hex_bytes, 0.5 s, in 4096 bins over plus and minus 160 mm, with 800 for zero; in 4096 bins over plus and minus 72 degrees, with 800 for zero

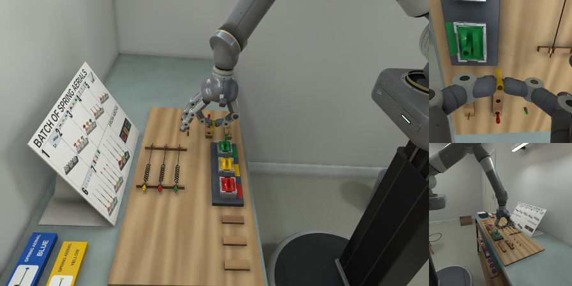R 43 594 883, -8 100 0, -100 -8 -3, 5, tips 0 -16 157, 30 95 176, 0 12 159, -30 95 176. Base. Camera 708, 5 60 80, 100 -8 0

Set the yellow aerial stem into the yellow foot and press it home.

D1476085D800800800FFF800800800800800800800800800800800800800800800
